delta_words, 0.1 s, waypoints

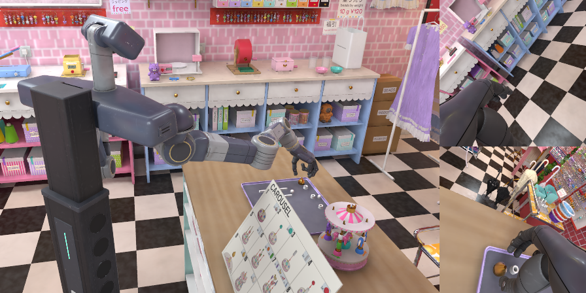R 369 803 1390, 0 100 0, 99 0 -13, 40, tips 15 19 125, 23 75 125, 6 75 126, -10 40 66, -21 39 59. L -436 710 1586, 0 100 -1, -16 -1 -99, 96, tips 15 12 123, 21 -106 124, 4 -106 125, -13 -107 122, -28 -104 102. Base. Camera 858, 1 44 90, 100 -3 0

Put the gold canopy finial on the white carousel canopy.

R right 1 up 1 tipaway 0 close 1t500500500i500500500m500500499r500500500l500500501 L right 0 tipaway 0 B500500500
